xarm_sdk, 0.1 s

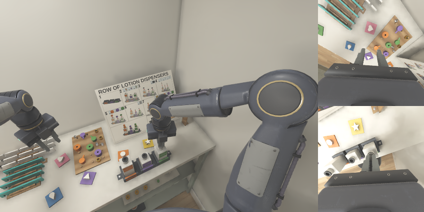R 400 -84 130, 0 0 -100, 0 -100 0, 6. L 441 351 182, 0 0 -100, 78 -62 0, 35. Base. Camera 54 -13 697, 71 -13 -69, -17 -98 0
right.set_servo_cartesian([400.4, -84.3, 130.0, 180.0, -0.1, -0.2])
right.set_gripper_position(45)
left.set_servo_cartesian([440.9, 350.8, 182.0, 180.0, -0.1, 51.6])
left.set_gripper_position(271)
base.move(0.0, 0.0, 0.0)

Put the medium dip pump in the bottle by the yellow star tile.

right.set_servo_cartesian([400.6, -84.1, 130.2, 180.0, -0.1, -0.2])
right.set_gripper_position(153)
left.set_servo_cartesian([440.8, 350.9, 182.0, 180.0, -0.1, 51.6])
base.move(0.1, -0.1, 0.0)
